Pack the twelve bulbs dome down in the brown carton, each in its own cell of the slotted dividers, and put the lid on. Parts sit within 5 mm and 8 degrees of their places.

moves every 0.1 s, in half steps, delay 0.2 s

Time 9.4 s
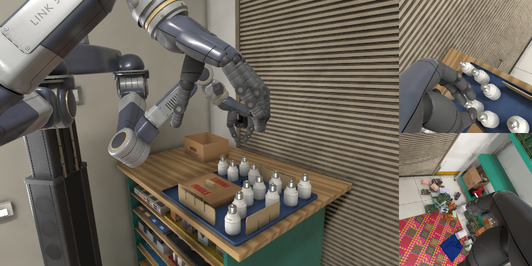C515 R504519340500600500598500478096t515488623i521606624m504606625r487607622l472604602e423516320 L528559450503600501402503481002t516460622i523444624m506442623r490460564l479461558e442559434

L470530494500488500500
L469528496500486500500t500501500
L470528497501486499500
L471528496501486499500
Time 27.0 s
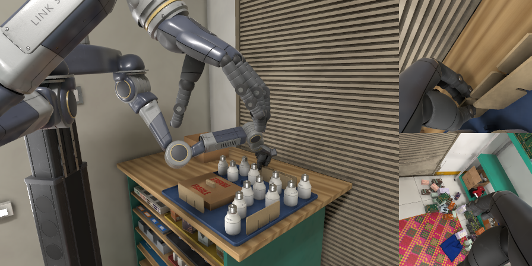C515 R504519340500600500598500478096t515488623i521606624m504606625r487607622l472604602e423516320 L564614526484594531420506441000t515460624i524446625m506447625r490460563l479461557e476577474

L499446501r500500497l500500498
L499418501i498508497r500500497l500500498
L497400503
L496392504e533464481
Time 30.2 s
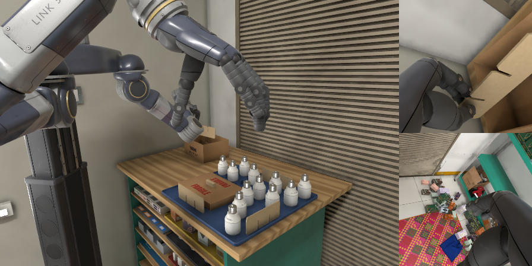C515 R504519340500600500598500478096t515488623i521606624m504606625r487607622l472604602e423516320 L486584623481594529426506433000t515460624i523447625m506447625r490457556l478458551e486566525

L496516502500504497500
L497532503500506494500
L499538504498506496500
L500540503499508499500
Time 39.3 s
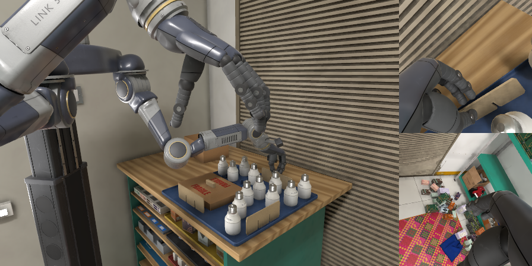C515 R504519340500600500598500478096t515488623i521606624m504606625r487607622l472604602e423516320 L575612503505600503417506445012t514467624i524440625m506439625r490460566l479461559e476573466

hold
Lt501495500i500504500m500504500
L499500501m500505500
Lt500495500i500505500m500505500
Lt500495500i500505500m500505500
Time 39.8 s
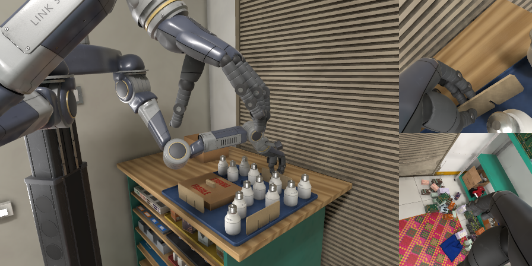C515 R504519340500600500598500478096t515488623i521606624m504606625r487607622l472604602e423516320 L575613503505600503417506445006t515463624i524442625m506443625r490460566l479461559e476574466

Lt500496500i500505500m500505500
Lt500499500i500501500m500501500
Lt501492497i499502499m500503498r500500499l500500499
Lt502486494i498505497m499505496r500500497l500500497
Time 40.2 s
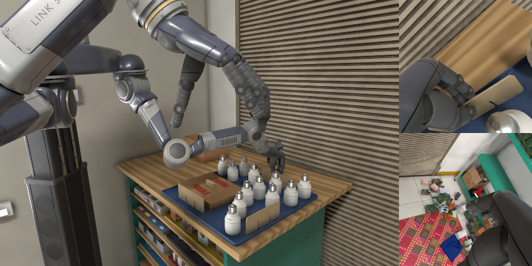C515 R504519340500600500598500478096t515488623i521606624m504606625r487607622l472604602e423516320 L575613503505600503417506445000t515462625i524446626m506446626r490460566l479461559e476574466

Lt502483493i498508497m499507496l501500497
Li498508497r500500497
L497494503m500508496r500500497l501499498
L497474503l500500498
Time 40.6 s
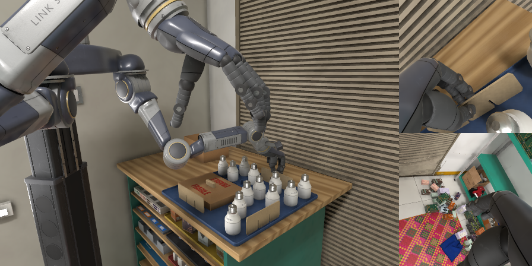C515 R504519340500600500598500478096t515488623i521606624m504606625r487607622l472604602e423516320 L575613503505600503417506445000t515459624i524446625m506446625r490460563l479461556e476574466

L499448501r500500497l500500498
L499422501l500500498e520474481
L499404501r500499497l500499498e527464479
L499396501e532460483
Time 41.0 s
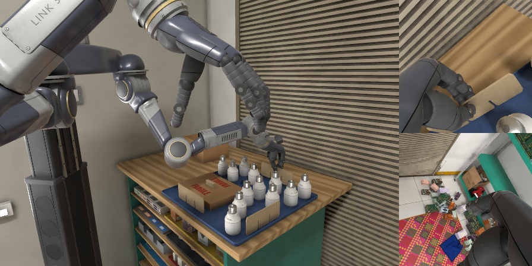C515 R504519340500600500598500478096t515488623i521606624m504606625r487607622l472604602e423516320 L575603504505600503417506445000t515459624i524446625m507446625r490460559l479460554e478571464

L493400510500498500500e530462487
L476424535500488500500r499499498l500499498
L459452563500478500500
L449478581500474500500
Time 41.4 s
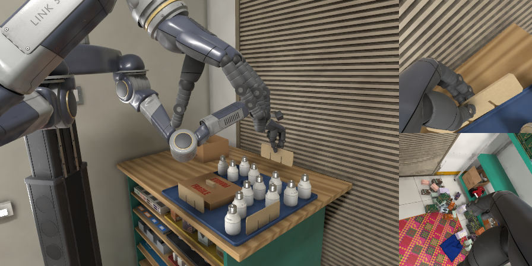C515 R504519340500600500598500478096t515488623i521606624m504606625r487607622l472604602e422516320 L573582506505600503419506442000t515459624i524446625m507446625r490459557l478459552e483564461

L444496589500472500500t501485494r500498499
L442504591499472501500
L442504591500470500500
L441502589501470501500e508504518
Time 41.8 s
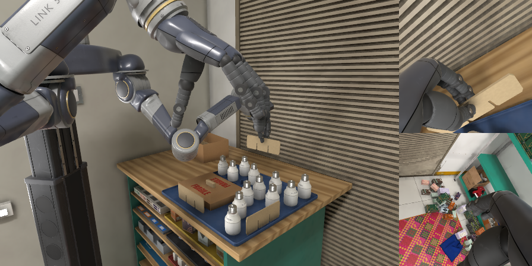C515 R504519340500600500598500478096t515488623i521606624m504606625r487607622l472604602e423516320 L561580525504600504432506427000t515459624i524446625m507446625r490457556l478458551e484566464

L441502589501470501500e511500518
L444502587500472500500
L442504588500472500500
L441504589500470500500
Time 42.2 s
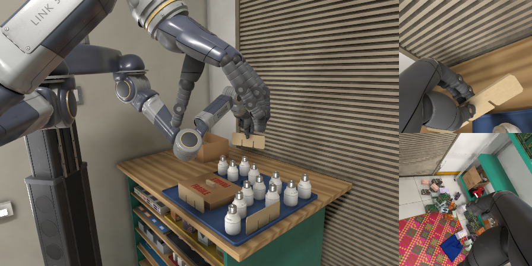C515 R504519340500600500598500478096t515488623i521606624m504606625r487607622l472604602e423516320 L549580544503600505451506413000t515459624i524446625m507446625r490457556l478458551e486566469

L442504591500470500500
L444502589500470500500
L442502588500470500500
L442502588501472501500
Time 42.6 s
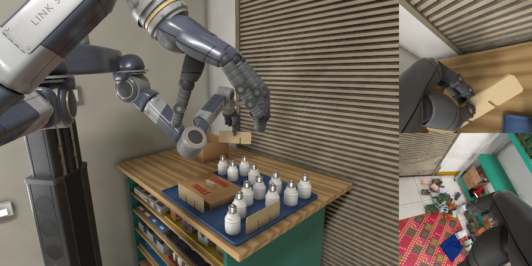C515 R504519340500600500598500478096t515488623i521606624m504606625r487607622l472604602e423516320 L537581563502600506471506404000t515459624i524446625m507446625r490457556l478458551e490566477

L442502588501472501500e522486544
L442502588500470500500e524482548
L442502588500470500500e521484554
L442504588501470499500e517486559
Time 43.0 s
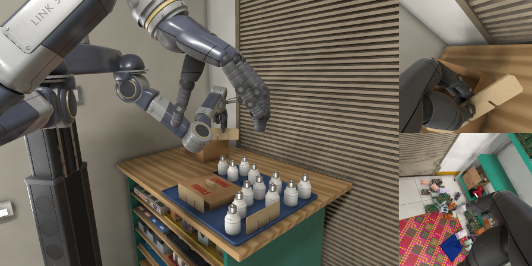C515 R504519340500600500598500478096t515488623i521606624m504606625r487607622l472604602e423516320 L524582583500600506493506400000t515459624i524446625m507446625r490457556l478458551e495563488

L442502588501472499500
L441502587501472501500
L445502582501472501500
L455502567500476500500
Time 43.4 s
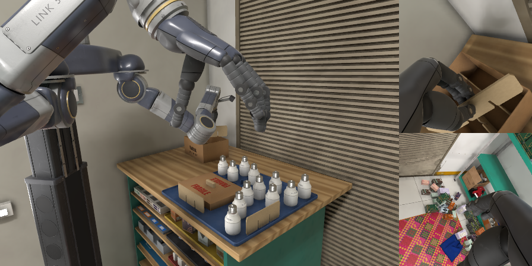C515 R504519340500600500598500478096t515488623i521606624m504606625r487607622l472604602e423516320 L512583602499600506515506401000t515459624i524446625m507446625r490457556l478458551e499559502

L466500550501484499500
L482500526503492500500
L493498507
hold
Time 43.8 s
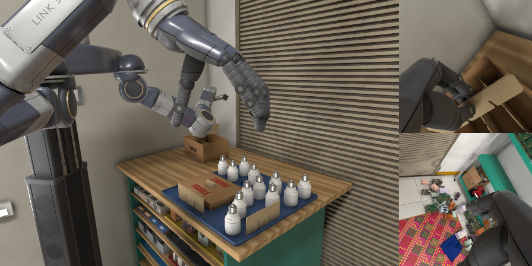C515 R504519340500600500598500478096t515488623i521606624m504606625r487607622l472604602e423516320 L505583613498600506528506404000t515459624i524446625m507446625r490457556l478458551e499557512

hold
L497516500506502497500
L496534502510504495500
L497540500507498498500
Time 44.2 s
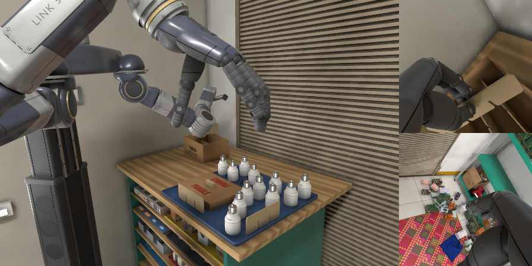C515 R504519340500600500598500478096t515488623i521606624m504606625r487607622l472604602e423516320 L505584613499600508528508404000t515459624i524446625m507446625r490457556l478458551e498558511

L497538500503490500500
L499534501500482500500
L499528501500476500500
L500524500500476500500e503494506
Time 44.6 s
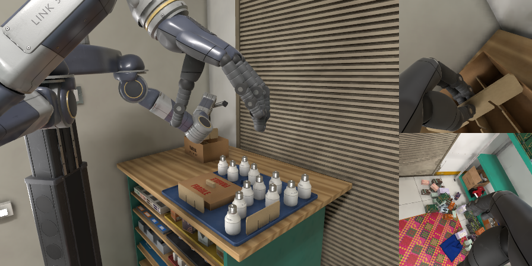C515 R504519340500600500598500478096t515488623i521606624m504606625r487607622l472604602e423516320 L505593614499599511534511407000t515459624i524446625m507446625r490457556l478458551e495563509

L499524499500480500500
L497528500500488500500
L497534500
L497534500
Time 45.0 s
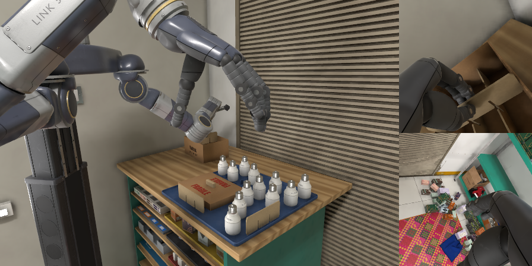C515 R504519340500600500598500478096t515488623i521606624m504606625r487607622l472604602e423516320 L505599614497599511547511412000t515459624i524446625m507446625r490457556l478458551e495563510

L497530500
L497526500
L500520500
L499520499
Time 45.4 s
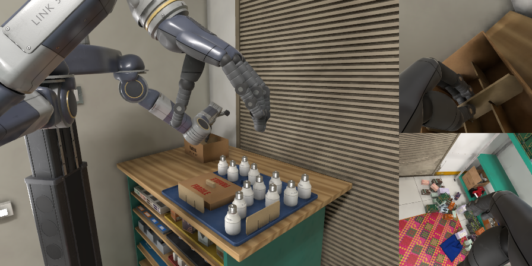C515 R504519340500600500598500478096t515488623i521606624m504606625r487607622l472604602e423516320 L505606614497599511547511413000t515459624i524446625m507446625r490457556l478458551e493565511

L497524500
L497526500
L497524500
L499516499
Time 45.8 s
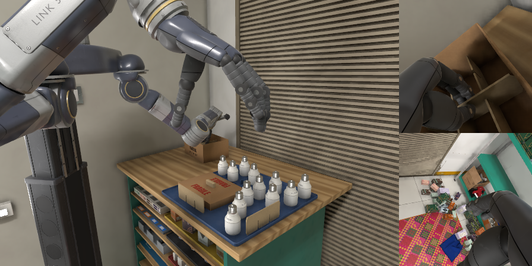C515 R504519340500600500598500478096t515488623i521606624m504606625r487607622l472604602e423516320 L505611614497599511547511413000t515459624i524446625m507446625r490457556l478458551e491567511

hold
hold
hold
L499498501t500493497i499504498m499504498
Lt499500500i500501500m500501500
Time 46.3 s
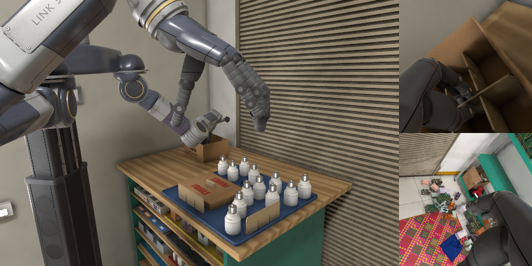C515 R504519340500600500598500478096t515488623i521606624m504606625r487607622l472604602e423516320 L505613614497599511547511413000t515459624i524446625m507446625r490457556l478458551e491568511

Lt500501500i500498500m500498500
Lt500502500i500497500m500497500
Lt500503500i500496500m500496500
Lt500505500i500495500m500495500r500501502l500501501
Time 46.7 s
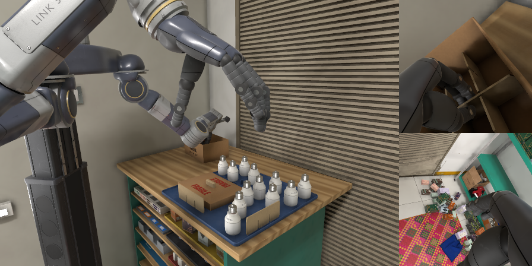C515 R504519340500600500598500478096t515488623i521606624m504606625r487607622l472604602e423516320 L505613614497599511547511412002t515461624i524445625m507445625r490457556l478458551e491568511

Lr500504504l501502505
Lr500501505l500501504
Lr500501503l501502504
Lr500499504l500501504
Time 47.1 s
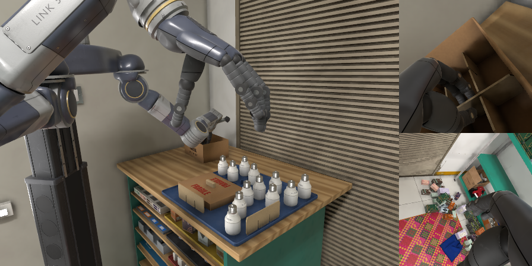C515 R504519340500600500598500478096t515488623i521606624m504606625r487607622l472604602e423516320 L505613614497599511547511412011t515466624i524440625m507440625r490459559l478460554e491568511

L497486500t500501500l501501504
L497462500r500499503l500499503
L499432499r500500502l500500502e522474496
L500408497l500500501
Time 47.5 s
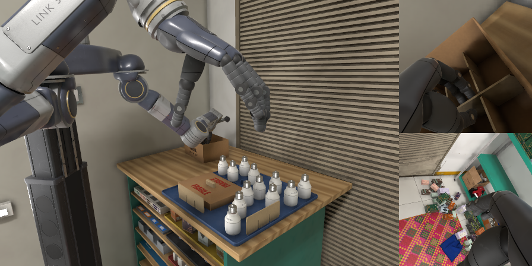C515 R504519340500600500598500478096t515488623i521606624m504606625r487607622l472604602e423516320 L505611614497599511547511413012t515467624i524439625m507439625r490459563l479461558e492567511

L502408483500508500500r500501501
L508426459500520500500r500501501
L512452438500530500500
L513478428499534501500
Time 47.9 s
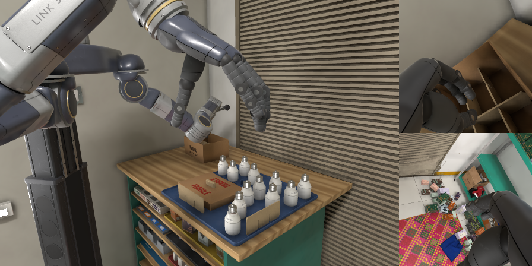C515 R504519340500600500598500478096t515488623i521606624m504606625r487607622l472604602e423516320 L505593611498599511543511410013t515467624i524439625m507439625r490459565l478461560e496562506

L513494426497536500500e482524433
L513500426499536499500e477526433
L515502427499536499500
L516500426499536501500
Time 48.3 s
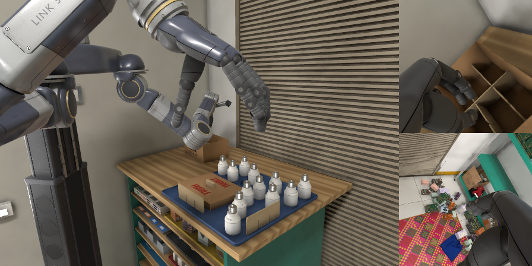C515 R504519340500600500598500478096t515488623i521606624m504606625r487607622l472604602e423516320 L509588595501599511518510402013t515467624i524439625m507439625r490460566l478461560e492568491

L516500426499536501500
L515500427497536500500
L513500426497536500500
L515500427499536501500
